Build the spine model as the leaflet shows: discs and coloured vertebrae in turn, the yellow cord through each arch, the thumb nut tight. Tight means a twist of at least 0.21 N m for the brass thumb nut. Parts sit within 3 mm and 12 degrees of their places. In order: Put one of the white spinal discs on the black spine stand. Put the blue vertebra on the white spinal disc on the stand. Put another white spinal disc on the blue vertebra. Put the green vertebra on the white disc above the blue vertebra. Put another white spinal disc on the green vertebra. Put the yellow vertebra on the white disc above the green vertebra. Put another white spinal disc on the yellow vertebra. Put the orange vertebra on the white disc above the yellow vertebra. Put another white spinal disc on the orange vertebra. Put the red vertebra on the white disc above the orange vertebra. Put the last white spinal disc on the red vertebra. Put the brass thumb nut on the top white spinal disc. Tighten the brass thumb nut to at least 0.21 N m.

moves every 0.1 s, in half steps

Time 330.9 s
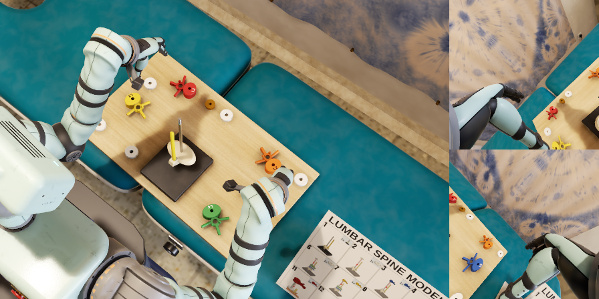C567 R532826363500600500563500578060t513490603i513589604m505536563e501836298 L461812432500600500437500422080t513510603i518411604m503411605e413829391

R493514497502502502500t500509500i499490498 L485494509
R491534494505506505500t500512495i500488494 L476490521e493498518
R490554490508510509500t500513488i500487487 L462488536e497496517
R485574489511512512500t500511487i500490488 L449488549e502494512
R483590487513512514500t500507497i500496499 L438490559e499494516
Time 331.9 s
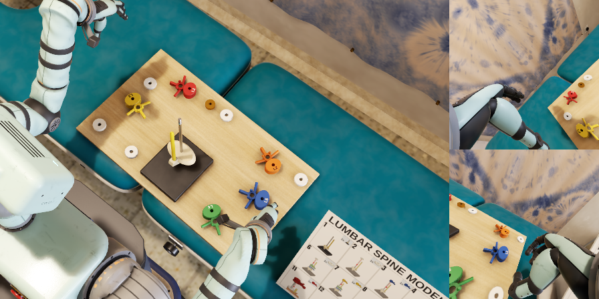C567 R525870357481596523578500563025t513513591i514565591m505536561e472844277 L436813458499600500437499422080t513510603i518411604m503411605e397829408

R483600485516514511500i499505500e471494459 L474506524e441502530
R487594484515512511500e487492464 L488502511e466502515
R489582484512512510500e482498481 L496500501
R491560487509508506500e484500493
R495538493507506503500e491500498
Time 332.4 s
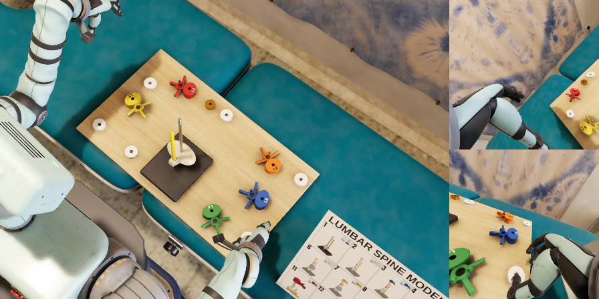C567 R522892354476591535583500555030t513510591i513569591m505537562e466843270 L433814460500600500437500422080t513510603i518411604m503411605e389829413

R495520497504504501500e494500499
hold
hold
L500496498
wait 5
R498494498 L497496496
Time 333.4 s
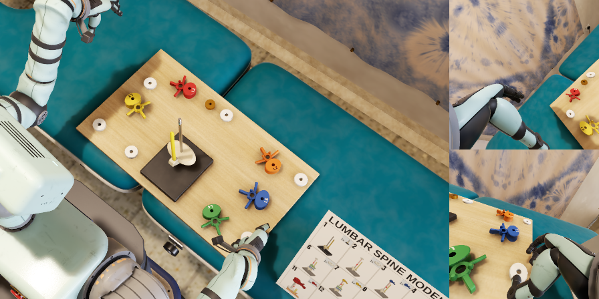C567 R521893354477590536584500554030t513510591i513569591m505537562e465843270 L433814460500600500437500422080t513510603i518411604m503411605e389829413

L497494496
hold
hold
R498500500
R498512500
